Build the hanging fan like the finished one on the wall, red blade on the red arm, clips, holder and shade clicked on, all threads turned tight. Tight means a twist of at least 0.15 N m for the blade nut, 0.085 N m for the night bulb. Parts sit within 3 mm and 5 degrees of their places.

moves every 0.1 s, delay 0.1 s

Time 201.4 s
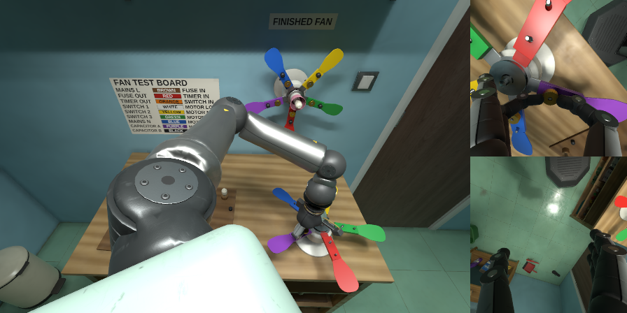C542 R631579221499600499457500590126t500425645i523574647m500574647r477574647e591497158 L557664340506600505421507439017t500521628i523409639m500486630r477399630e493568369 E564542

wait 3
Li500495496
Li500495496
Li500495496
Li500495496
Li500495496
Li500495496
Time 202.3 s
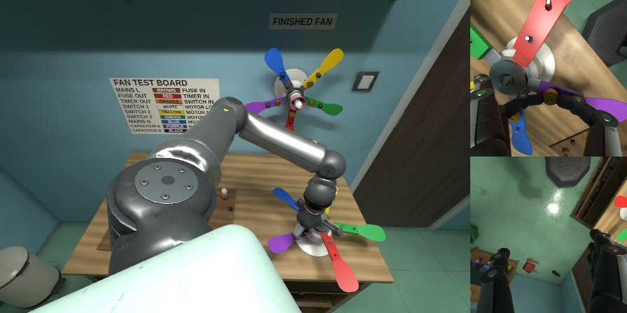C542 R631579221499600499457500590126t500425645i523574647m500574647r477574647e591497158 L557664340506600505421507439017t500521628i523405636m500486630r477397628e493568369 E564542

Li500495496
hold
hold
L499500498500524500500
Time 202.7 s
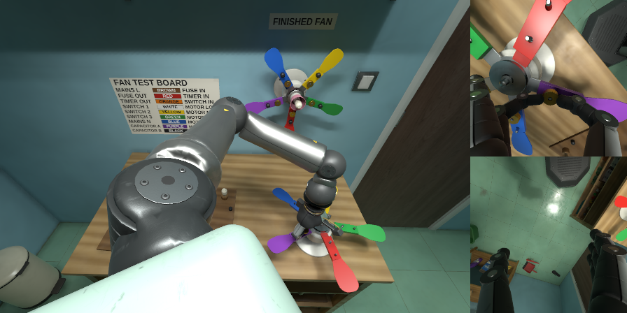C542 R631579221499600499457500590126t500425645i523574647m500574647r477574647e591497158 L557664340506600505421507439017t500520628i523400632m500486630r477397628e493568369 E564542

L499500498500547500500e496494502
L499501499500556500500i500496496
L499501499500557500500
L499501498501557500500
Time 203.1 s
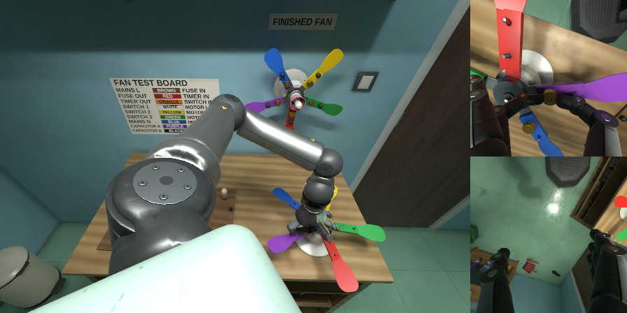C542 R631579221499600499457500590126t500425645i523574647m500574647r477574647e591497158 L557664339507600501401507489017t500520628i523399631m500485630r477397628e491566370 E564542

L499501498501557500500i500496496e505494500
L498501498500558500500
L498501498500558500500
L498501498501557500500
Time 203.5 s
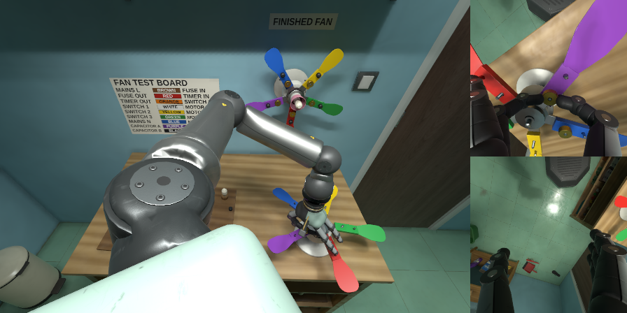C542 R631579221499600499457500590126t500425645i523574647m500574647r477574647e591497158 L557664339506600495427507568017t500520628i523398629m500485630r477397628e492564370 E564542

L498501498501556500500
L498501498501556501500e514493498
L497501498501557501500
L497501498500557501500
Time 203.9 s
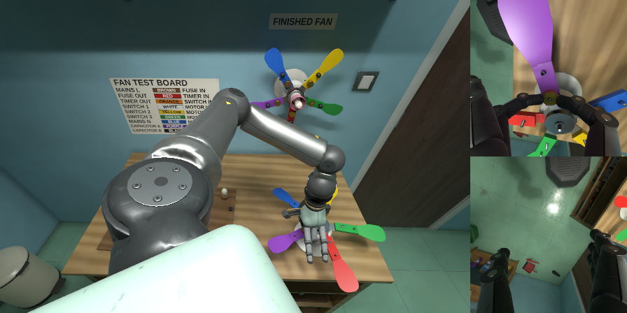C542 R631579221499600499457500590126t500425645i523574647m500574647r477574647e591497158 L557664338500600493503507600017t500520628i523397629m500486629r477397628e495562370 E564542

L497501499500557500500
L497501499501556500500e513493497
L498501499501557500500
L498501499501558501500
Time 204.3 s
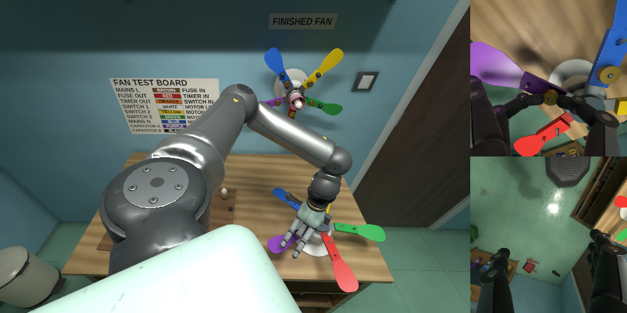C542 R631579221499600499457500590126t500425645i523574647m500574647r477574647e591497158 L556664338495600495576507564017t500521628i523397629m500486629r477397628e500559369 E564542

L498500499500557501500
L498500499500557500500e511490497
L498501500501558500500
L498501500501558500500
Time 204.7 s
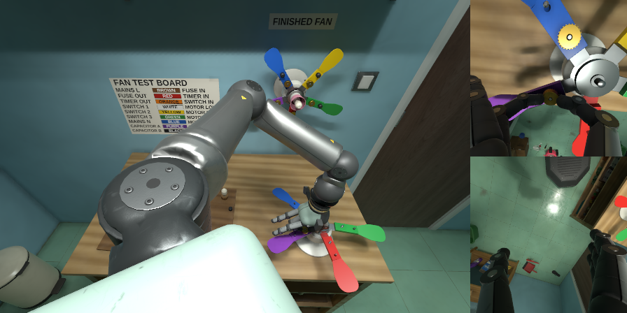C542 R631579221499600499457500590126t500425645i523574647m500574647r477574647e590497158 L556664339493600500599507485017t500521628i523397629m500486629r477397628e504556368 E564542

L499500500501557500500
L499501499500557500500
L499501499500557501500
L499501499501558501500e503492499
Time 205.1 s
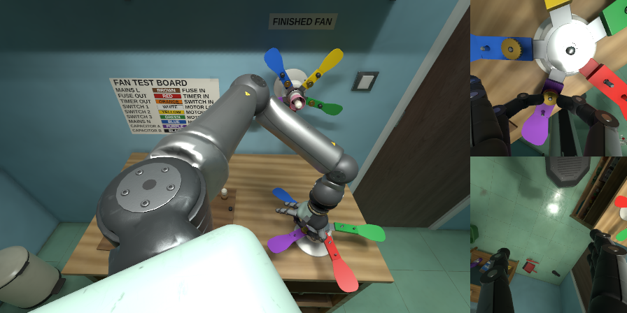C542 R631579221499600499457500590126t500425645i523574647m500574647r477574647e590497158 L556664339496600506554507416017t500520628i523397628m500486629r477397628e505553368 E564542

L499501499501553500500
L499500499500533500500
L498500499500513500500
hold
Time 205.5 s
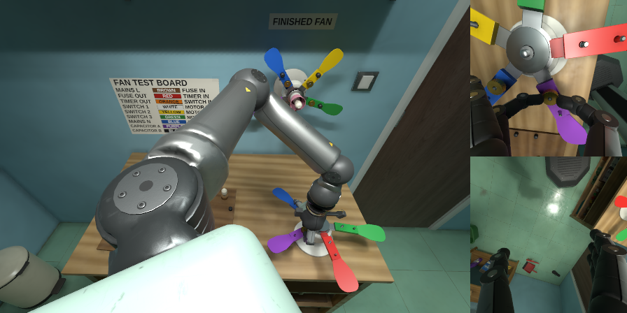C542 R631579221499600499457500590126t500425645i523574647m500574647r477574647e591497158 L557664339501600507486507401017t500520628i523397628m500486630r477397628e505550368 E564542

hold
hold
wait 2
L498501499500499500500t500497499i500499499m500505498
Lt500500499i500499500m500501500
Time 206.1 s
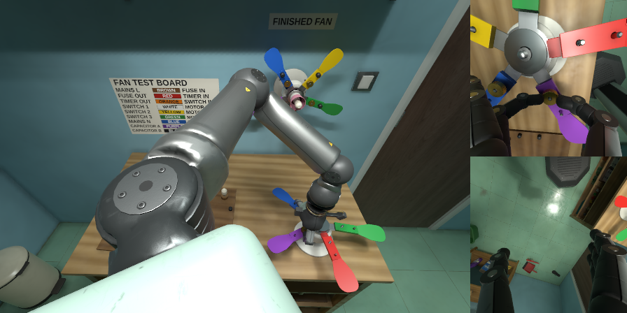C542 R631579221499600499457500590126t500425645i523574647m500574647r477574647e590497158 L556664339501600507484507402017t500520628i523396628m500486630r477397628e505550368 E564542

L498501499500499500500t500501500m500499500
L498500499500497500500
L498499500500484500500t500502500i500501501m500499500
L498497500500470499500i500502502m500499500
